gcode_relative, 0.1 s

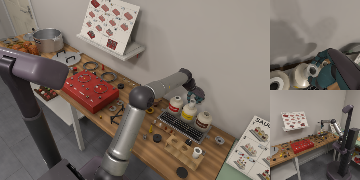R 730 -43 172, 3 3 -100, 71 -70 0, 33, tips 15 21 124, 24 69 126, 6 69 125, -10 43 56, -22 42 51. Base. Camera -149 -268 942, 60 47 -65, 65 -76 5

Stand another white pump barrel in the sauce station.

G91 G1 X0.3 Y-0.4 Z-5.6 A0.0 B0.0 C0.0 S17.8
